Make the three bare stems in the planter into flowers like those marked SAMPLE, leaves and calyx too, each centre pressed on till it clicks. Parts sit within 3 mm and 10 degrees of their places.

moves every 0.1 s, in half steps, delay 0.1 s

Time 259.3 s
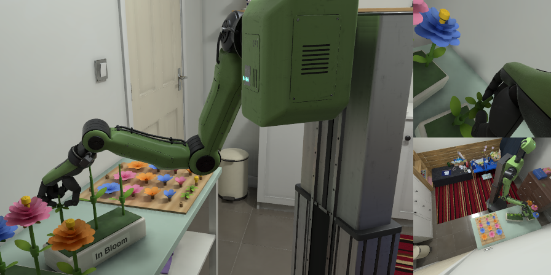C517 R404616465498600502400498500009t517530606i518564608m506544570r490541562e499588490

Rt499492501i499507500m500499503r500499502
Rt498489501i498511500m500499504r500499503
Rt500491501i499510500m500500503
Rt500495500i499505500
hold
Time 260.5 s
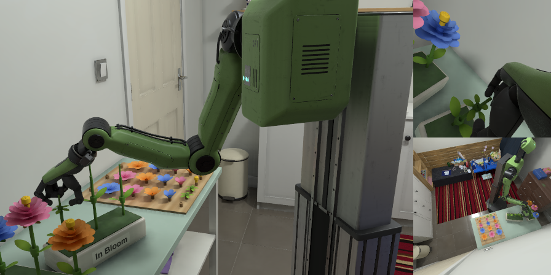C517 R404613465498600502400498501026t516518607i516575608m506544574r490540566e498588490

R503456506500504500500
R503444506
R503436506500504500500
R503428506500504500500
R501424506500504500500
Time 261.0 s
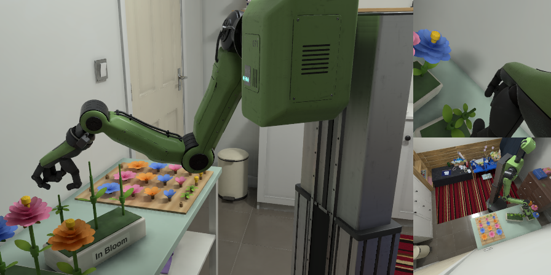C517 R404600465498600502400498504026t516518607i516575608m506544574r490540566e492585490

R501430506500504500500
R503440506500504500500
R503456508
R503468508500502500500
R503484508
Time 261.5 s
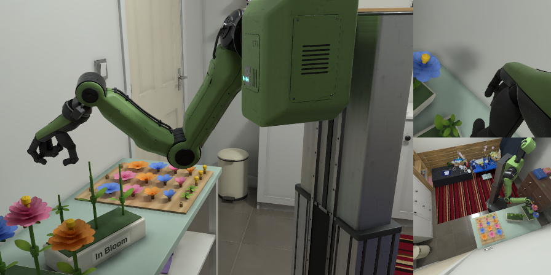C517 R404584465498600502400498507026t516518607i516575608m506544574r490540566e484582488

hold
hold
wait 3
B500500494
B500500484
B500500470
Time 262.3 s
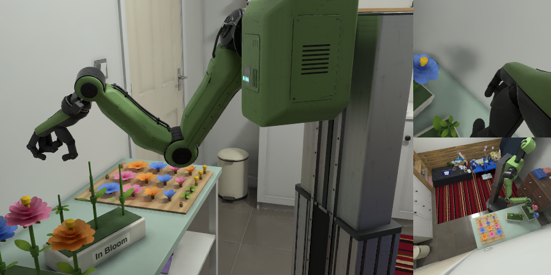C517 R404583466498600502400498508026t516518607i516575608m506544574r490540566e484581488

R505500509 B500500459
B500500448
R505500509 B500500439
B500500430
B500500424
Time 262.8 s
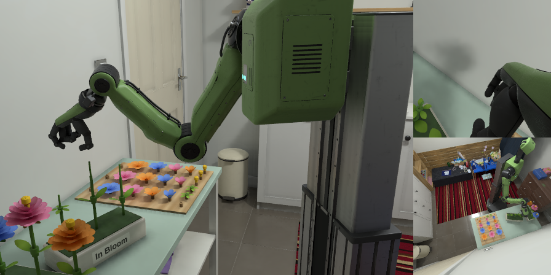C517 R410583492499600503403498525026t516518607i516575608m506544574r490540566e495581502

B500500420
R505500507 B500500418
B499500417
B498500415
B498500417
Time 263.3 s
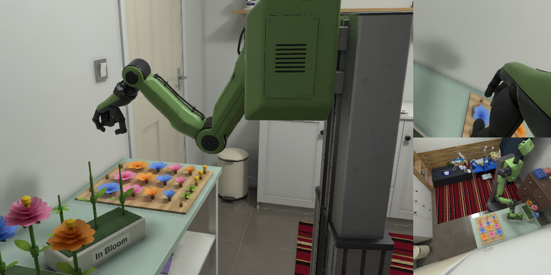C517 R429583531500600503414498551026t516518607i516575608m506544574r490540566e514581518

B499500425
B500500434
B501500443
B501500453
B500500465
